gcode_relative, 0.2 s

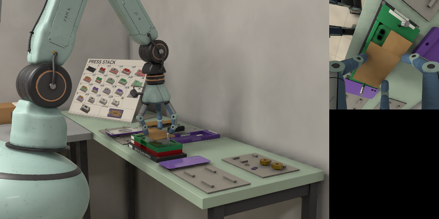R 320 -98 76, 5 -2 -100, 92 -39 5, 76, tips 0 -45 146, 39 25 147, -39 25 146. Base. Camera -693 -953 374, 76 62 -17, 63 -78 -2

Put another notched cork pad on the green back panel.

G91 G1 X0.1 Y0.0 Z-4.7 A0.0 B0.0 C0.0 S60.6
